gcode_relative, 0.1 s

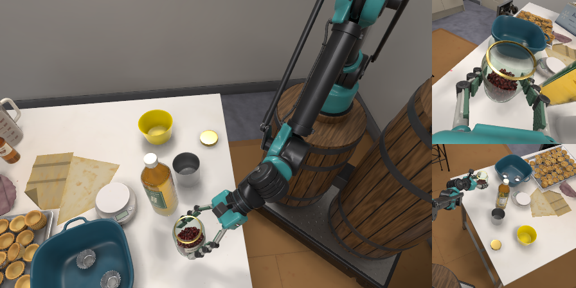R 251 753 124, 38 76 -53, 89 -45 0, 76. Camera 47 892 864, 37 -46 -81, -78 -63 0

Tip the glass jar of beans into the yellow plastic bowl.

G91 G1 X0.0 Y0.0 Z0.0 A0.0 B0.0 C0.0 S66.3
